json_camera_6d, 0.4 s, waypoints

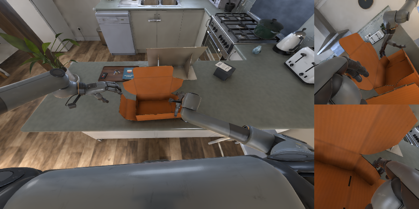R 131 8 701, -19 56 81, 23 -77 59, 96, tips 17 -37 106, 32 130 106, 6 131 108, -21 131 104. L -254 -46 603, 39 37 84, -83 54 15, 83, tips 17 3 123, 28 -96 125, 6 -97 125, -17 -96 121. Base. Head -4 57. Camera 651, 0 -54 -84
{"right": {"position": [0.131, 0.008, 0.701], "rotation": [-0.954, -0.299, -0.013, 0.234, -0.773, 0.590], "gripper": 0.096, "thumb": [0.017, -0.037, 0.106], "index": [0.032, 0.130, 0.106], "middle": [0.006, 0.131, 0.108], "ring": [-0.021, 0.131, 0.104]}, "left": {"position": [-0.254, -0.046, 0.603], "rotation": [0.403, 0.755, -0.517, -0.827, 0.543, 0.147], "gripper": 0.083, "thumb": [0.017, 0.003, 0.123], "index": [0.028, -0.096, 0.125], "middle": [0.006, -0.097, 0.125], "ring": [-0.017, -0.096, 0.121]}, "base": [0.000, 0.000, 0.000], "head": [-0.065, 1.000]}

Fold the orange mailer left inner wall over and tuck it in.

{"right": {"position": [0.134, 0.013, 0.711], "rotation": [-0.957, -0.291, -0.008, 0.236, -0.789, 0.567], "gripper": 0.096, "thumb": [0.014, -0.033, 0.108], "index": [0.032, 0.129, 0.107], "middle": [0.006, 0.131, 0.107], "ring": [-0.021, 0.131, 0.104]}, "left": {"position": [-0.282, -0.019, 0.646], "rotation": [0.184, 0.820, -0.541, -0.782, 0.456, 0.425], "gripper": 0.083, "thumb": [0.017, 0.003, 0.123], "index": [0.028, -0.096, 0.124], "middle": [0.006, -0.096, 0.125], "ring": [-0.017, -0.097, 0.121]}, "base": [0.000, 0.000, 0.001], "head": [-0.065, 1.000]}
